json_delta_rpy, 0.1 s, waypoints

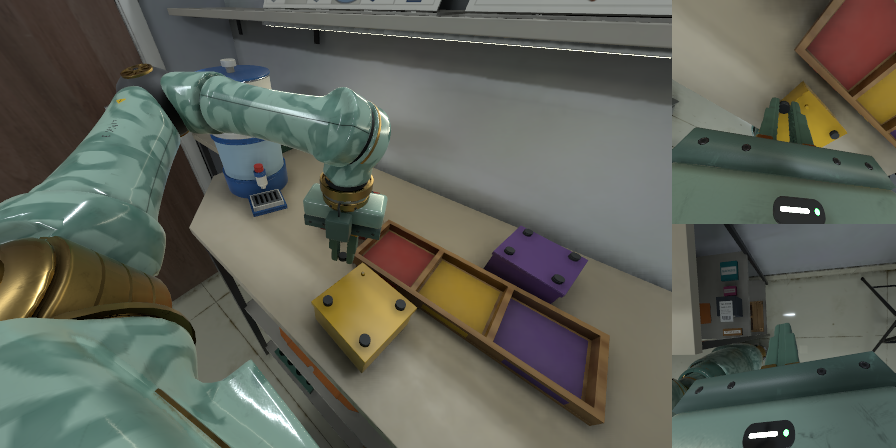R 295 -530 123, 49 9 -87, 16 -99 -1, 0. L 378 224 98, -1 1 -100, 44 -90 -1, 15. Base. Head 42 43. Camera 173 55 414, 54 49 -68, 67 -74 0

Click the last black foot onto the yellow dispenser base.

{"right": {"position": {"x": 0.5, "y": 0.4, "z": -0.5}, "rotation": {"roll": 0.2, "pitch": 0.0, "yaw": 0.8}}, "left": {"position": {"x": 9.3, "y": -36.7, "z": -9.6}, "rotation": {"roll": -0.3, "pitch": -0.2, "yaw": 0.0}, "grip": 0.06}, "base": {"forward": 0.2, "left": 0.2, "turn_left": 0.0}, "head": {"pan": -0.1, "tilt": 0.0}}
